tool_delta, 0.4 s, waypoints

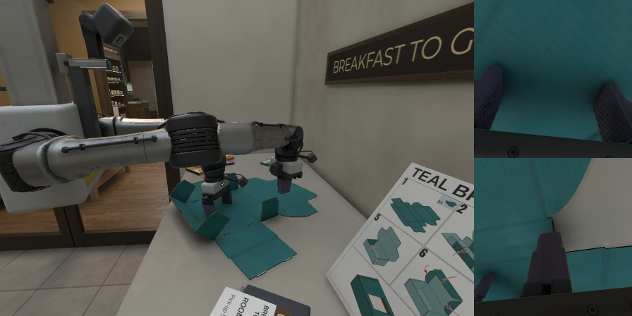R 148 312 643, -1 100 0, 53 1 -85, 0. L -68 391 669, 11 99 -6, -47 0 -88, 93. Base. Camera 408, 0 30 95, 100 2 0

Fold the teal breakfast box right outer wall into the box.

R510499547499501500500 L498500516500502500501 B500500500
